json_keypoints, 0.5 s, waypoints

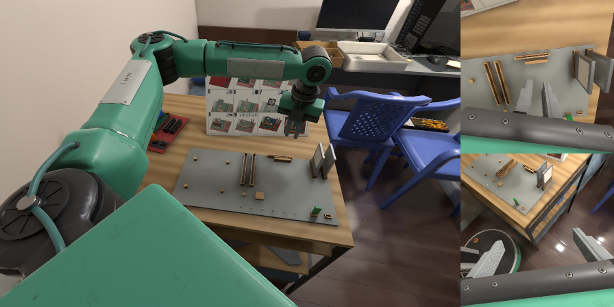R 502 -245 286, 18 66 -73, 97 -22 4, 110. L 596 204 153, 0 1 -100, 25 -97 -1, 16. Base. Head 40 47. Camera 116 51 565, 52 44 -73, 64 -77 0
{"right": {"points": [480.5, -324.6, 373.6, 438.9, -230.6, 283.8, 565.5, -259.6, 288.9]}, "left": {"points": [596.7, 202.9, 273.1, 600.8, 186.8, 152.9, 591.8, 221.4, 153.3]}, "base": [0.0, 0.0, 0.000], "head": [0.697, 0.822]}

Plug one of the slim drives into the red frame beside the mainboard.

{"right": {"points": [480.6, -325.6, 373.2, 439.0, -231.6, 283.5, 565.6, -260.6, 288.6]}, "left": {"points": [645.1, 111.8, 273.1, 654.3, 97.2, 153.0, 635.5, 127.5, 153.1]}}
